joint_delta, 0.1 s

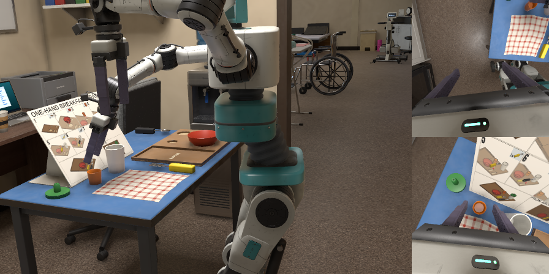R joints 88 2 -104 72 69 -69 76, 579 39 862, 40 1 -92, 3 -100 0, 75. L joints -6 119 24 113 123 -93 32, 348 366 1109, 0 0 -100, 0 -100 0, 128. Torso joints 363. Base. Camera -89 1482 1331, 17 -95 -26, -98 -17 -4

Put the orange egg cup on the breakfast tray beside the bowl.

R485498494492486515499500 L500499500500500500500500 B500500500
